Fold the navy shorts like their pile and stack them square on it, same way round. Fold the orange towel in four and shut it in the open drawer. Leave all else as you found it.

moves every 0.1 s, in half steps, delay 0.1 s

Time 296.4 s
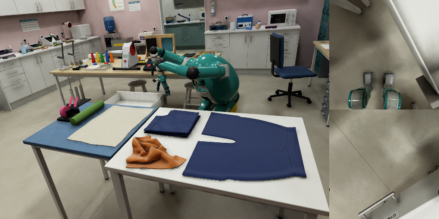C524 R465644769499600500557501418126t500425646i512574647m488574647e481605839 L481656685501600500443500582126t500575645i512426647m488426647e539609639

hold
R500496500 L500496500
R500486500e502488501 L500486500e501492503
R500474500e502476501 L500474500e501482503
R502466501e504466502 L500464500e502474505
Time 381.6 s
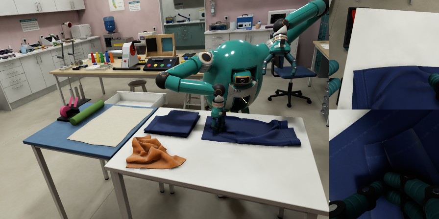C524 R558661522495600495571507570000t500494646i512507647m488507647e491589549 L626580507478579443407500536105t500562646i512439647m488440647e703518576

Rt500505499i500494500m500494500
Rm500494499
Ri500494499
Rt500514493i500490495m500489495
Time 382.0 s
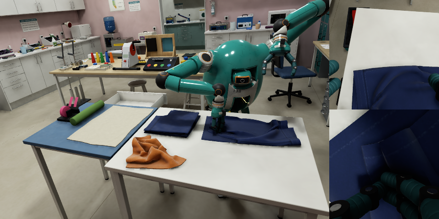C524 R558661522495600495571507570000t500496646i512504647m488504647e491589549 L626580507478579443407500536105t500562646i512439647m488440647e703518576

Rt500526484i500481489m500480489
Rt500534475i500475484m500474483
Rt500530477i500477485m500477485
hold
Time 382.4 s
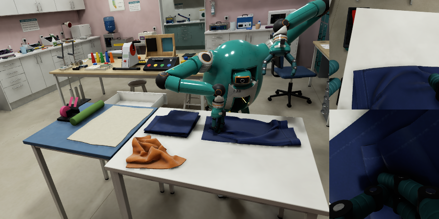C524 R558661522495600495571507570000t500507641i512496643m488495642e491590549 L626580507478579443407500536105t500562646i512439647m488440647e703518576

Rt500521483i500483489m500483489
Rt500518486i500486492m500486492
R500498500 L502500501502498501500
R500496500t500516487 L504502500505494504500
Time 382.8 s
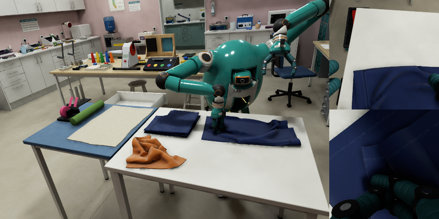C524 R558661522495600495571507570000t500512638i512494642m488493642e491590549 L626580507478579443406499535105t500562646i512439647m488440647e703518576

R500490500t500515488i500485491 L508504501508488506500i500501500e508512491
R500486500m500485490 L512508503510480507500e513520484
R500484500 L514510502513476510500t500498500e512518488
R502482501 L516510503516474513500t500494500i500503500m500503500e509514493
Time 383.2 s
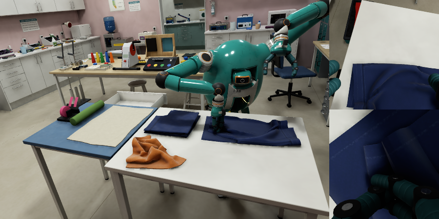C524 R558659522495600495571507570000t500512638i512494642m488493642e490588549 L629582508480582446403491522105t500562646i512440647m488440647e706521574

R500480500t500514489i500487491m500487491 L517510505516474513500t500499500i500501500m500500499e507506499
R500480500t500504496i500496497m500496497 L515510505517474512500t500496500i500504500m500504500
R500482500500498500500t500490505i500507503m500508503 L515512505517472512500t500502500i500499500m500499500
R500484500500496500500t500478507i500516505m500517505 L515516505517470512500i500499500
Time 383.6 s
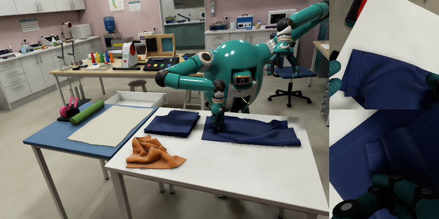C524 R558654522495600495571507570000t500510639i512495643m488495642e490586549 L632584509483587453402480500099t500558646i512442647m488442647e707522574

R501482498500492500500t500482506i500512504m500513504 L515514505515470511500t500501500i500499500m500499500
R503480497503484499500t500477507i500515504m500516504 L515514505513470510500m500501500
R505480493503478499500t500483507i500513505m500513505 L515514506509468508500m500501500
R507478490502476501500t500478507i500518505m500519506 L513514506510468507500t500493500i500505500m500505500
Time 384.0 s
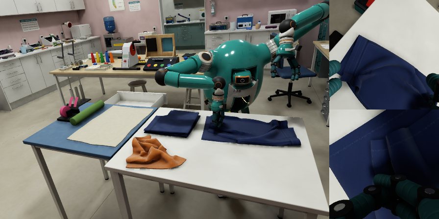C524 R558650521496600496563506578000t500507638i512496642m488495641e490584549 L636587510486590458407474474101t500559646i512441647m488442647e707523573

R510478487502476501500t500483507i500514505m500515506 L512514507510468507500t500499500i500499500m500500499
R515478485501476498500t500477507i500520506m500521506 L514516508510468507500t500492501i500505501m500506501e494492504
R517478481501478498500t500484506i500515506m500515506 L514518508510468507500t500502499i500501500m500501500e494492504
R518478479502478501500t500477506i500522506m500522506 L514518508510468507500t500497500i500504500m500505501e496498500
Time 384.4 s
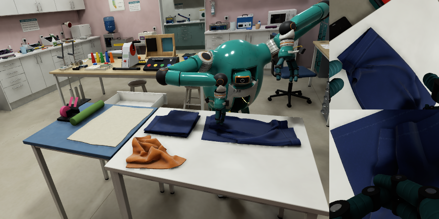C524 R561645518497600496548505588000t500505637i512496641m488497641e493583546 L639591512491592462418472450092t500554647i512445647m488446647e706521574

R520478478502476501500t500482507i500518507m500518507 L515518506510468507500t500503499i500499499m500501500e498500499
R523476477501476498500t500475507i500525507m500524507 L515518506509468508500t500497500i500502500m500503500e498500499
R525476474501476498500t500480508i500521508m500521508 L512518507509468508500t500489500i500508500m500509500
R525480474502476501500t500473507i500527508m500527508 L514520508512468507500t500499500i500501500m500500499
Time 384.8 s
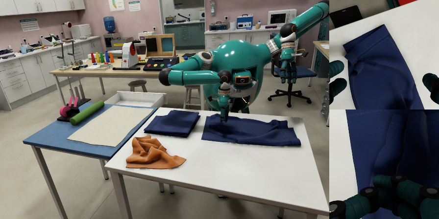C524 R566640514498600497533504594000t500503636i512496639m488496639e496583542 L642594514494594466432471432090t500554646i512446647m488448647e706521574

R527480473502476501500t500478508i500524509m500523509 L515522506512468507500t500494500i500506500m500505500
R530480471501476498500t500472508i500529509m500529509 L513522506510468507500t500505500i500498500m500496500
R531482474501478498500t500476509i500526510m500526510 L510520507510468507500t500503500i500500499m500499500
R531482474501478498500t500470509i500530510m500530510 L508520506509468508500t500503500
